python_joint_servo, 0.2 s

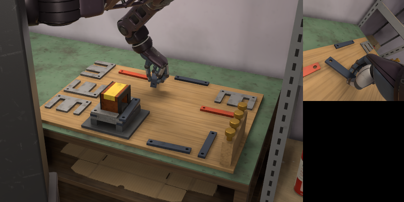R joints 85 56 -127 80 70 -70 141, 444 -430 58, 2 12 -99, -24 -96 -12, 14, tips 12 25 104, 19 52 106, 5 53 104, -9 36 47, -18 35 43. Torso joints 743. Base. Camera -756 -202 700, 85 -15 -51, -17 -98 1
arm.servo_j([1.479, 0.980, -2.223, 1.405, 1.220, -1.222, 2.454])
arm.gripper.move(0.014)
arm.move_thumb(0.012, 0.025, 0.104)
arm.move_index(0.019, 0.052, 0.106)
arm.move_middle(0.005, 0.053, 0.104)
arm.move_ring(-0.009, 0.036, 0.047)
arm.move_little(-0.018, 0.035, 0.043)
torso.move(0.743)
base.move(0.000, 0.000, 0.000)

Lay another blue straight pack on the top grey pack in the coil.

arm.servo_j([1.485, 1.092, -2.171, 1.518, 1.138, -1.100, 2.192])
arm.gripper.move(0.000)
arm.move_thumb(0.015, 0.048, 0.095)
arm.move_index(0.018, 0.039, 0.101)
arm.move_middle(0.005, 0.045, 0.101)
arm.move_ring(-0.009, 0.036, 0.046)
arm.move_little(-0.018, 0.034, 0.043)
